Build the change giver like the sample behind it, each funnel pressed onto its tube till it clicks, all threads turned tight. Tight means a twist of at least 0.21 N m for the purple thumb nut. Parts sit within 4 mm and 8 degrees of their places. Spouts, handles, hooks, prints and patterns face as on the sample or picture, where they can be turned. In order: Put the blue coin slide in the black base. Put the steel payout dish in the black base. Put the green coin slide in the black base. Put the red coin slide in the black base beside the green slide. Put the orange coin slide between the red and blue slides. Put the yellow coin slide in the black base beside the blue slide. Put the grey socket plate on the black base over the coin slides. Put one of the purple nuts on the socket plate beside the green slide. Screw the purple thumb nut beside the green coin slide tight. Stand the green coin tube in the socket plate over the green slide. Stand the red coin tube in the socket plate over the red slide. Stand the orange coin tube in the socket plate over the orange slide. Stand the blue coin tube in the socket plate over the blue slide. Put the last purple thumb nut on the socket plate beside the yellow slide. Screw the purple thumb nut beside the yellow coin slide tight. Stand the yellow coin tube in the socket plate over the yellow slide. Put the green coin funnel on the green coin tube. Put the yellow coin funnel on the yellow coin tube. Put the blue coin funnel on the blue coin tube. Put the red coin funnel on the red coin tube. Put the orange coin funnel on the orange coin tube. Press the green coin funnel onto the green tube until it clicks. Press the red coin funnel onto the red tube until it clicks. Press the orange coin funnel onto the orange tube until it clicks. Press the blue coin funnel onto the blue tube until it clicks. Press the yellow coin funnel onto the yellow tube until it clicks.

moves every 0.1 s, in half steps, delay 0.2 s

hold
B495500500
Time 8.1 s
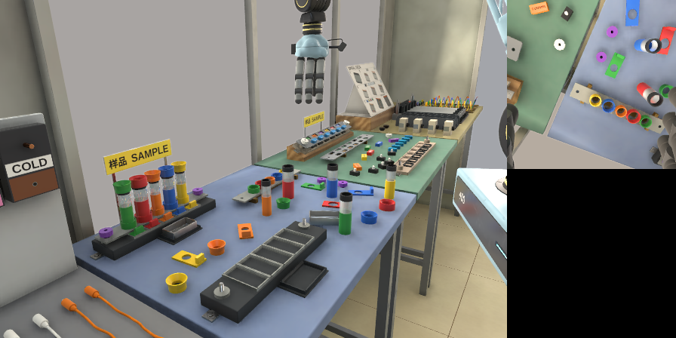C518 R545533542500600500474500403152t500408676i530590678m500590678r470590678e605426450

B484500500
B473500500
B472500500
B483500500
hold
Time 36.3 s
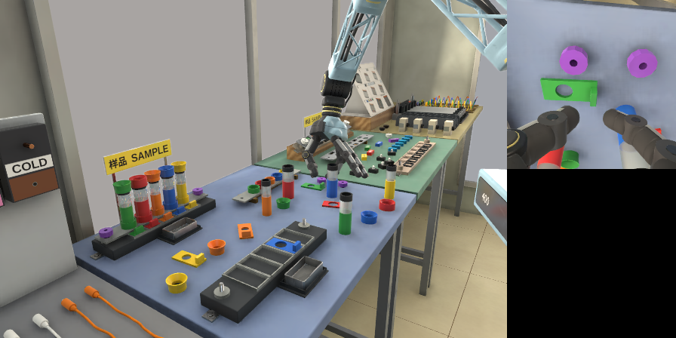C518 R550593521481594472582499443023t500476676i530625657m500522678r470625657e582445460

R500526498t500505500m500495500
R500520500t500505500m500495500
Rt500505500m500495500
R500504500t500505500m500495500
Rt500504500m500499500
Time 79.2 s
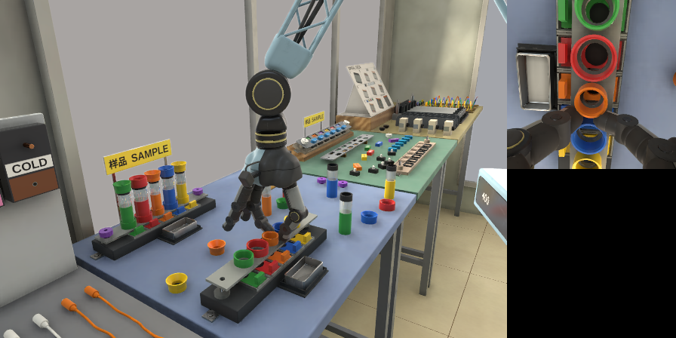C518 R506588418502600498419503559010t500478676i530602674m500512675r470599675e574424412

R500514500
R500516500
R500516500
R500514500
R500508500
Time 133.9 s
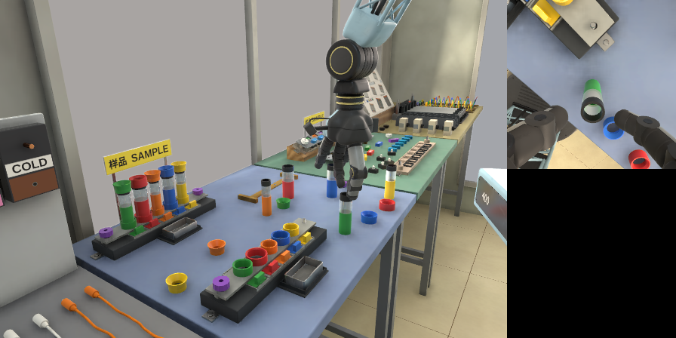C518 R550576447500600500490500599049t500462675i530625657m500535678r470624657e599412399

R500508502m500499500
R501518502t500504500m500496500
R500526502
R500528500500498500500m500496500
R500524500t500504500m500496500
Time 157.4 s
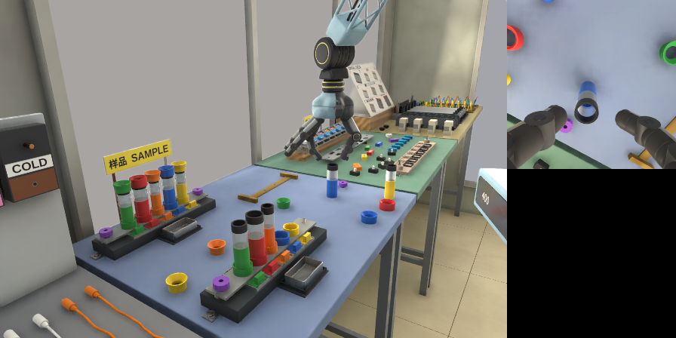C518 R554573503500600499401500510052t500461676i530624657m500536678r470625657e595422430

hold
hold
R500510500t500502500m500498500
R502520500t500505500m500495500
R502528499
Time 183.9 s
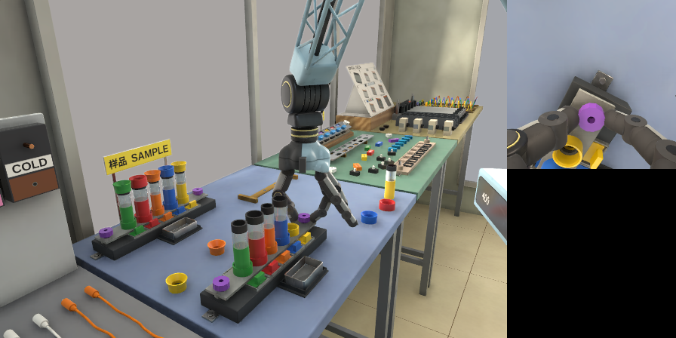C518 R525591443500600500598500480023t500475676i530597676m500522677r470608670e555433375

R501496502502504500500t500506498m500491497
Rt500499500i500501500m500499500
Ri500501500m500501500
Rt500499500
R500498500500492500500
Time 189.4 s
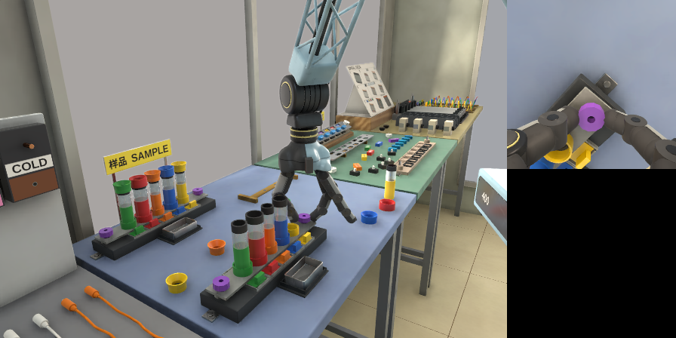C518 R525591443501600501600499497023t500475675i530598675m500522677r470602674e555432376

hold
R500500500500502500500t500513495i500499500m500480492
R498496501500506500500t500506498m500491497r500502499
Rt500499500i500501500m500499500r500501500
R500496502i500501500m500501500
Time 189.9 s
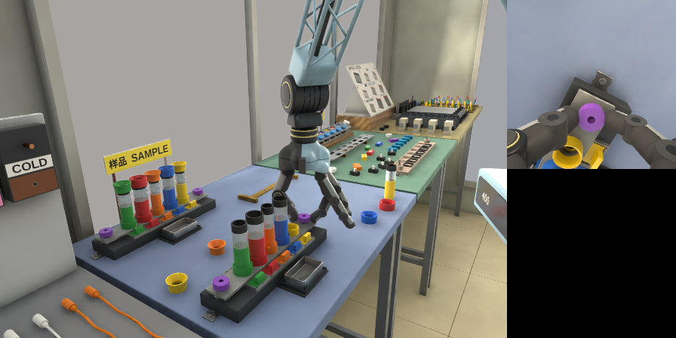C518 R525591443500600501598500479023t500475675i530598675m500522677r470602674e554433373

Rt500499500
R500498502500494500500t500499500r500499500
R500500502500468500500t500498500i500504497m500501500r500503498
R500498500500438500500t500496500m500503500r500504498
R500496500500412500500m500503499
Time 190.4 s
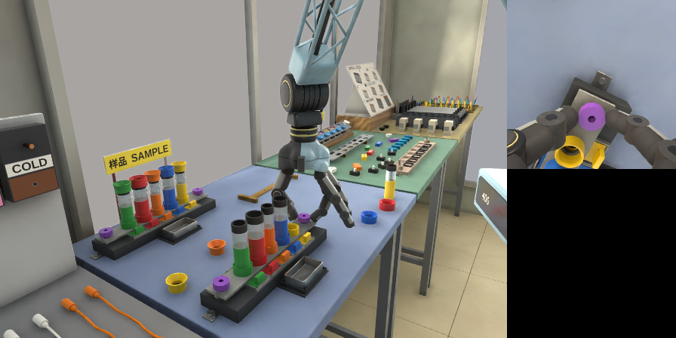C518 R525590443500600501598500479028t500474676i530599675m500525678r470602674e554433373

R500494500500398500500t500498500i500504498r500503498
R500496500500392500500t500499500i500511493m500501500r500510493
R500496500500392500500t500499500i500517489r500514490
R500498500500392500500i500515489m500501501r500514489
R500498500500392500500i500512491r500510492
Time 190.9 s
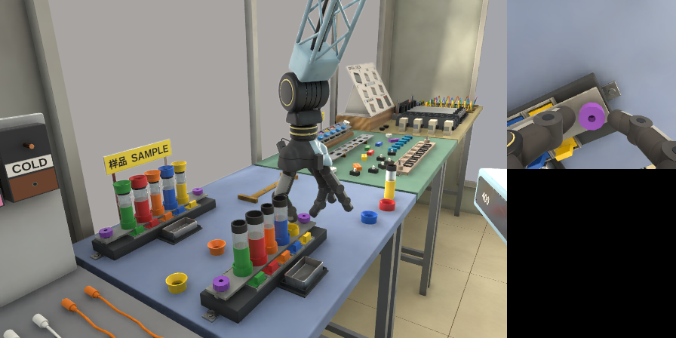C518 R525590444500600501586499551034t500470676i530605671m500528677r470608670e561428383

R500500500500392500500i500507494r500505496
R500500500500392500500i500505496r500505496
R500500500500392500500r500504496
R500498500500392500500r500503497
R500498500500392500500r500503497
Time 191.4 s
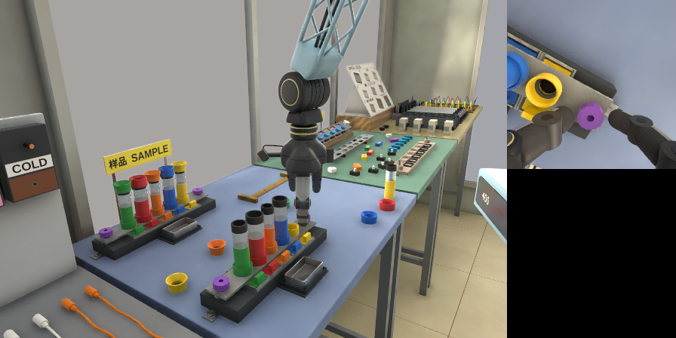C518 R525590444500600501507499600036t500469676i530623658m500529678r470621660e568424394

R500500500498392500500r500505496
R500500500498392500500
R500500500500394500500
R500502500500394500500r500501499
R500504500500402498500
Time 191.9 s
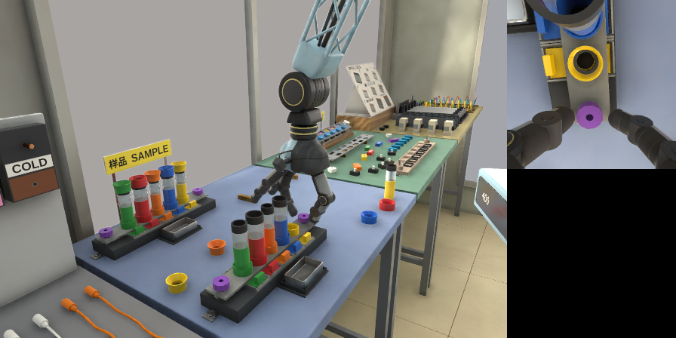C518 R525590444500600500422500563036t500469676i530624657m500529678r470624658e574422404

R500506502500416500500
R500504500500442500500
hold
R500500500500494500500
hold
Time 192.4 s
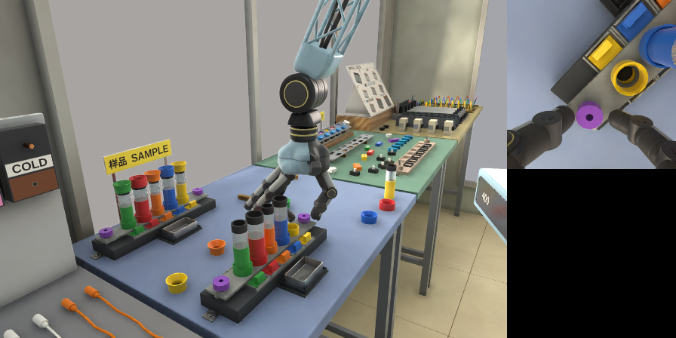C518 R525591444500600500400500493036t500469676i530624657m500529678r470625657e577422412

Rm500499500
R500500500500504500500t500504500m500496500
R502504499498506500500t500507500m500495500
R503504497498506500500t500505500m500495500
Rt500499500m500495500
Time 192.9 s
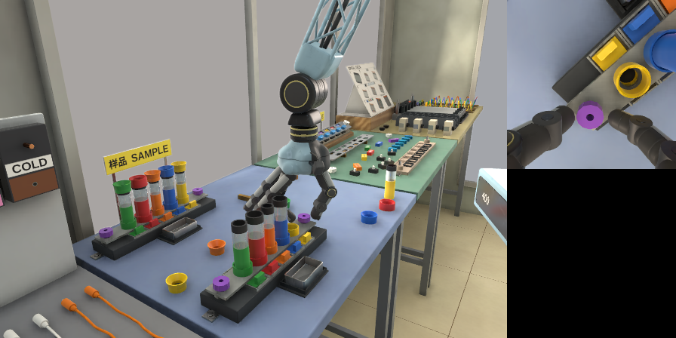C518 R525591444500600500401500487034t500470676i530624657m500528678r470625657e577422412

R500500500500516500500t500501500m500499500
R500500500500540500500t500507498i500497502m500490497r500497503
R500502500500570500500t500513496i500493506m500482493r500493506e483502469
R500500498500594500500t500516494i500493506m500476490r500493506
R500500498500608500500i500492506r500492506
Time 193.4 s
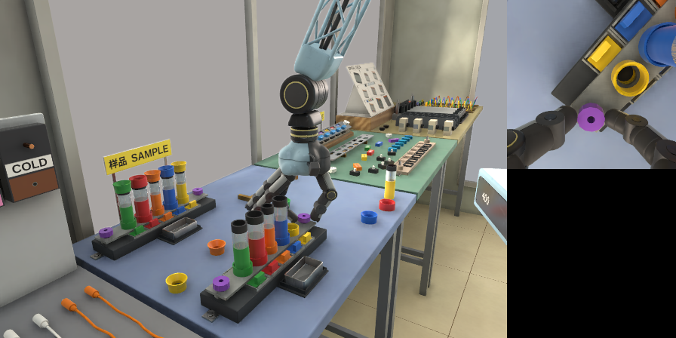C518 R525591443500600500400500502027t500473676i530624658m500524678r470625657e576423411

R500500500500610500500t500515495i500492506r500492506
R500500500500610498500i500492506r500492506
R500500498500608498500i500492505r500492505
R500500498500608500500i500492505r500492505
R500500500500608500500i500492505m500477491r500492505
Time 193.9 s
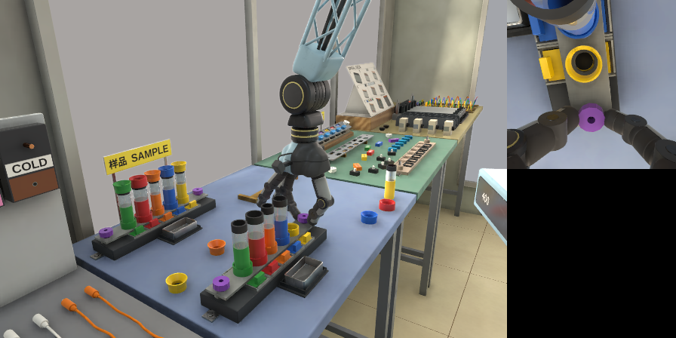C518 R525591443500600500440500580023t500475675i530612667m500522678r470613666e571424402

R500500500500608500500i500492505r500492505
R500502500500608498500i500492504r500492504
R500502498500608498500
R500502500500608500500
R502502499500608500500i500496501r500496502
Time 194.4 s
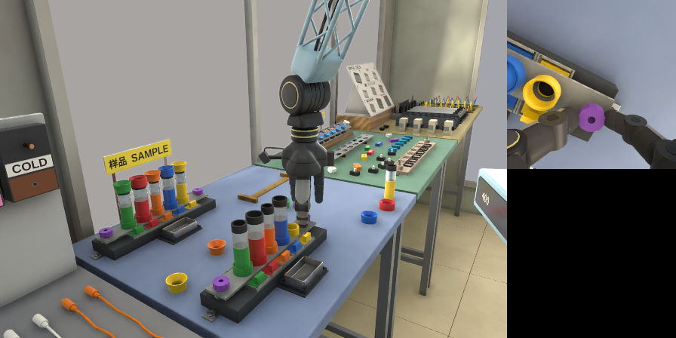C518 R525591443500600500531500595023t500476675i530601674m500522678r470601674e565426392

R502502500500610500500
R500502500500610498500e465526444
R502502499500602498500
R500502498500588498500
R502502500500566500500
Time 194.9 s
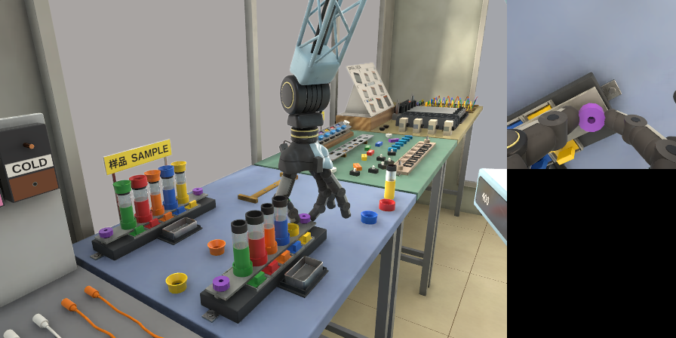C518 R525591443500600500596500528023t500475675i530594676m500522678r470595676e558430380

R502502500500536500500
hold
hold
R500498500500502500500t500513496m500481493
R500496502502506500500t500505499m500492498
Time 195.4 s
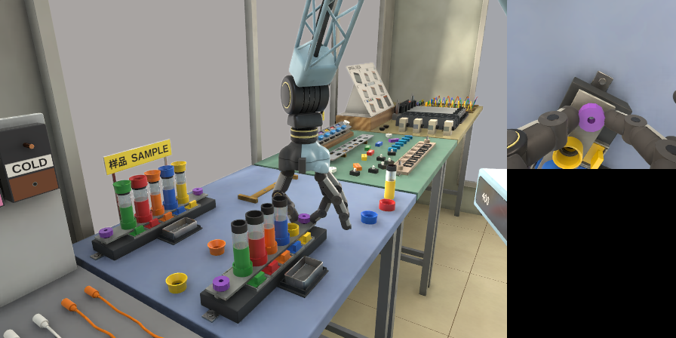C518 R525591443500600500598500480023t500475675i530594676m500522678r470595676e554434373

R500496502t500499500m500499500
Rm500501500
hold
R500498502500494500500t500499499m500500499
R500498500500468500500t500498499i500504498m500502499r500504498
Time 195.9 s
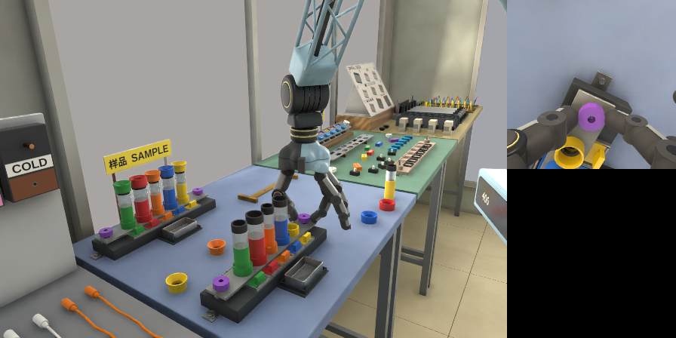C518 R525591443500600501597500477026t500474676i530594676m500524678r470595676e554434372

R500498500500438500500t500496500m500503499
R502496500500412500500m500504499
R500494500500398500500i500505498m500502500r500505498
R500494500500392500500i500515492r500515491
R500496500500392500500i500519489m500500501r500516490
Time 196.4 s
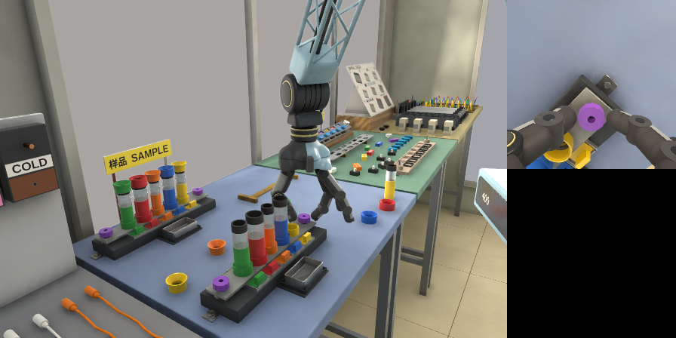C518 R525590444500600501599500515032t500471675i530597674m500527677r470598675e557431378

R500500500500392500500i500516490r500519487
R498500500500392500500i500512491r500514490
R500500500500392500500i500509493r500509492
R500498500500392500500i500507494r500504496
R502498500500392500500r500503497
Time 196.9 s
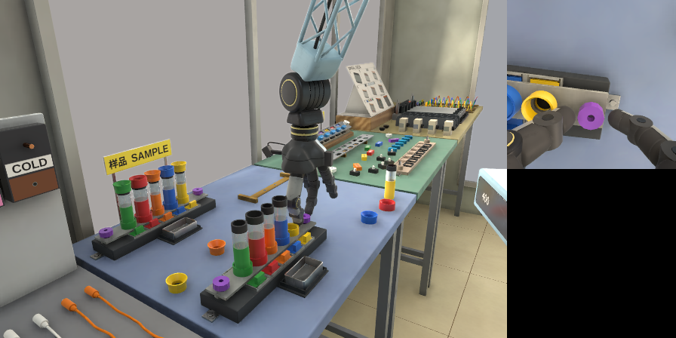C518 R525590444500600501544499590035t500470676i530617663m500528678r470620661e565425390

R500498500500392500500i500502498r500503497
R500498500500392500500r500503497
R500500500500392498500r500503497
R500500500500392498500r500503497
R500502500500392500500r500503497
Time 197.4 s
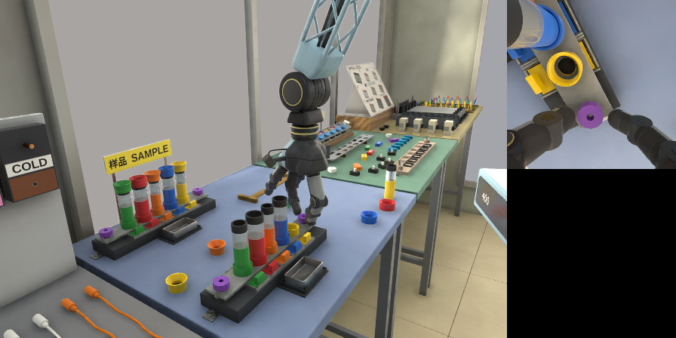C518 R525590444500600501452499587035t500470676i530624657m500528678r470619662e572423400

R500502502500392500500r500506495
R500504502500402500500r500507494
R500504500500416500500
R500504500500444500500
R500502500500474500500
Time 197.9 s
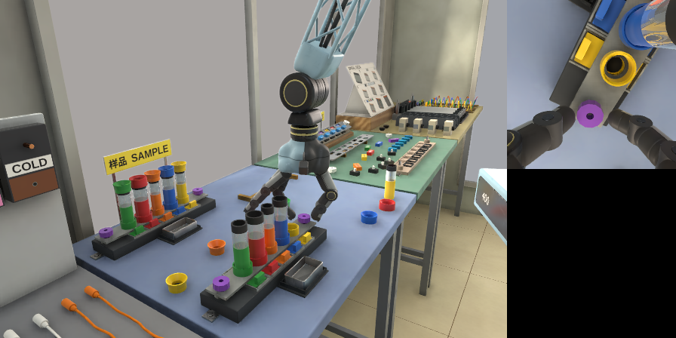C518 R525590444500600501401500512035t500470676i530624657m500528678r470621660e576422409

hold
hold
hold
R502502499498504500500t500503500m500496500
R503504497499506498500t500504500m500495500
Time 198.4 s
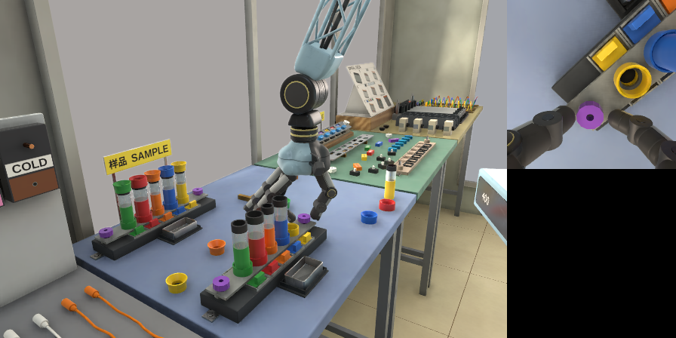C518 R525591444500600501401500486035t500470676i530624657m500528678r470625657e577422412

R502502499499506498500m500495500
R500500500500506500500t500504500m500495500
R500500500500526500500t500499500m500499500
R500500500500552500500t500505499i500498502m500491497r500499501e487500478
R500500500500580500500t500510496i500495504m500482493r500495504
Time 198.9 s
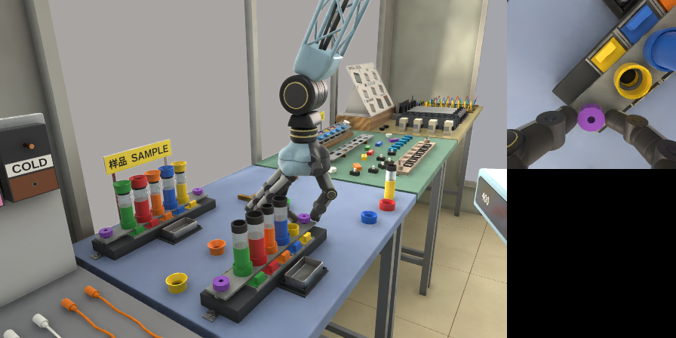C518 R525591443501600500400501492027t500473676i530624657m500524679r470625657e577423412

R502500500500600500500t500515494i500493506m500476490r500491508
R502500500500612500500t500515495i500492506
R502500500500614500500i500492506m500477491r500492506
R502500499500612500500i500492506r500492506
R502500499500610500500i500492505r500492506
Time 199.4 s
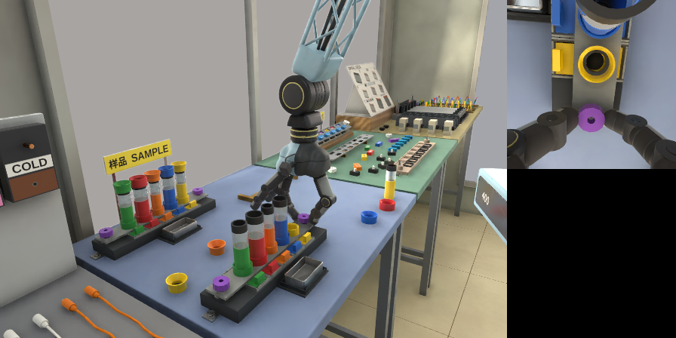C518 R525591443500600500425500566024t500475675i530617663m500522678r470617664e572423405

R502500499500608498500i500492505r500492505
R502500499500608498500i500492505r500495503
R502502499500608500500i500492505r500498501
R502502499500608500500i500492504r500496502e473514452
R502502499500608498500i500491504
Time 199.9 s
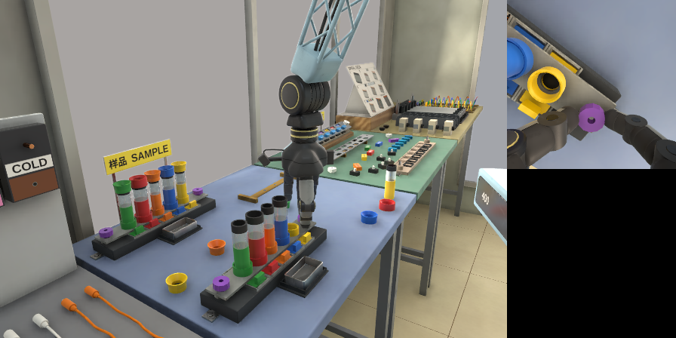C518 R525591443500600500512500599024t500475675i530605671m500523678r470606671e567425395

R502502499500608498500
R502502499500608500500i500496502r500496502
R502502499500608500500r500496502
R502502499500608498500
R502502499500596498500i500499501r500496502
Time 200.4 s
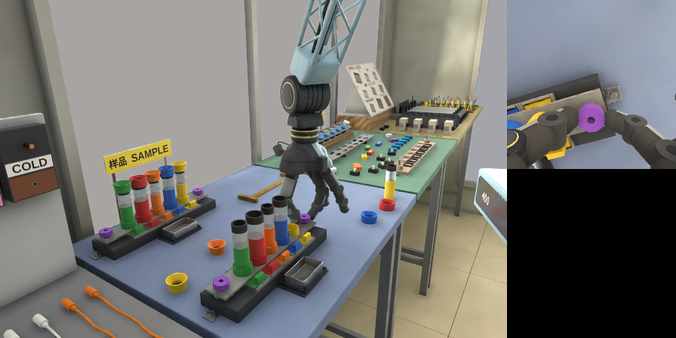C518 R525591444500600500589500547024t500475675i530596675m500522677r470601673e560429383

R502502499500580500500
R502502499500550500500
R502502499500522500500
hold
hold
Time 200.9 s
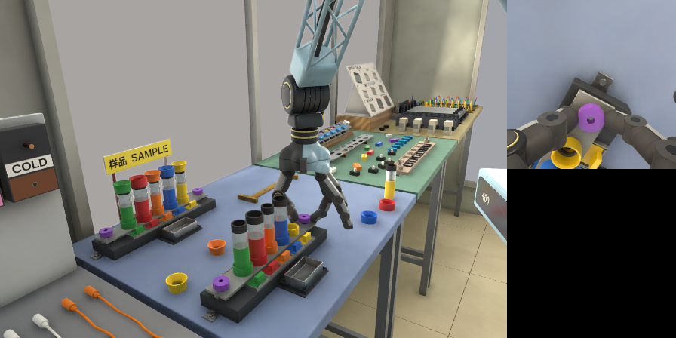C518 R525591443500600501598500481024t500475675i530595676m500522677r470597676e554434373

R500500500500502498500t500509497m500486495r500499500
R500496500500504498500t500501500m500498500r500499500
Rt500499500m500501500r500501500
Rr500501500
Rt500499499m500500499
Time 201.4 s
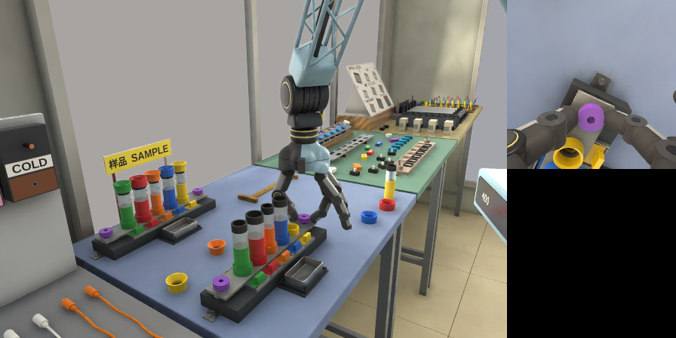C518 R525591443501600501597500478025t500474675i530595676m500523678r470596676e553434372

R500498500500494500500m500500499
R500498500500468502500t500497500m500503500
R500498500500438502500t500497500m500503500
R501496502500412500500t500498500
R500494500500398500500i500513494m500502500r500511494
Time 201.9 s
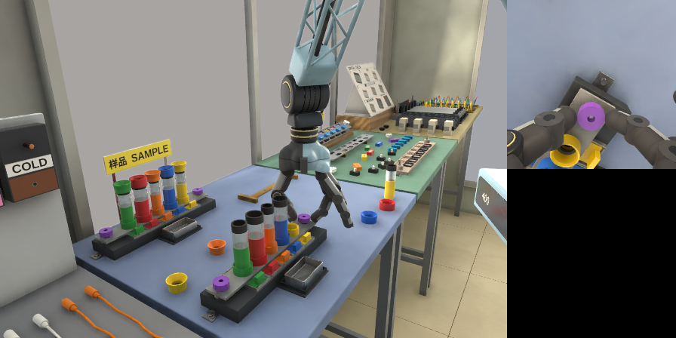C518 R525591443500600501600500492030t500471675i530595676m500525678r470597676e554433373

R498494500500392500500i500519489r500519488
R500498500500392500500i500519489m500501500r500520487
R500500500500392500500i500514490r500517488
R500498500500392500500i500513490r500511491
R500498500500392500500t500499501
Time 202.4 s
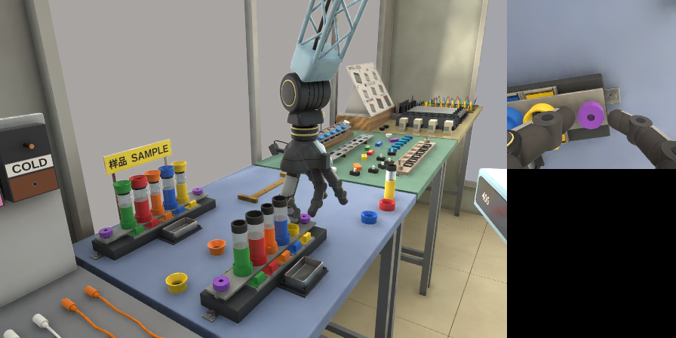C518 R525590443500600501568499573034t500470675i530613667m500528678r470615665e562427385

R500498500500392500500r500503497
R500500500500392500500i500503497r500505496
R500500500500392500500
R500498500500392500500
R500498500500392500500i500501499r500501499
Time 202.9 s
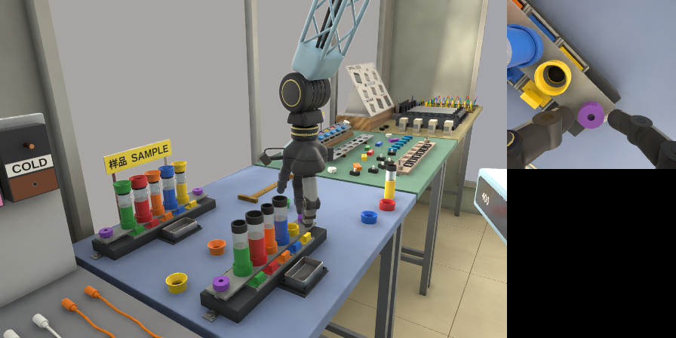C518 R525590443500600501478499598035t500469676i530623658m500528678r470622659e569424396

R500500500500392500500e515496532
R500502500500394500500
R500504500500394498500
R501504502500402498500
R500504502500414500500
